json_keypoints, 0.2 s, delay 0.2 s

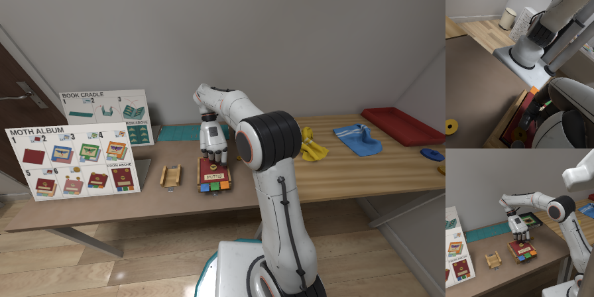R 490 203 55, 2 -2 -100, -96 -29 -1, 8, tips 24 46 154, 26 87 155, 9 64 89, -15 60 80, -31 60 72. Base. Camera 24 162 594, 71 4 -70, 6 -100 0
{"arm": {"points": [487.9, 205.1, 175.1, 503.2, 207.0, 55.3, 476.4, 198.8, 55.0], "thumb": [23.9, 46.1, 154.1], "index": [25.5, 87.1, 155.3], "middle": [9.1, 63.7, 89.3], "ring": [-14.5, 60.3, 79.9], "little": [-31.2, 59.6, 72.3]}, "base": [0.0, 0.0, 0.000]}

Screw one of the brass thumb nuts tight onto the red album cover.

{"arm": {"points": [489.6, 203.5, 175.4, 505.4, 204.2, 55.5, 475.6, 201.5, 55.3], "thumb": [23.8, 44.4, 154.3], "index": [25.2, 88.6, 155.4], "middle": [9.1, 62.7, 89.9], "ring": [-14.6, 60.0, 80.0], "little": [-30.4, 59.2, 72.5]}, "base": [-0.1, 0.0, 0.000]}
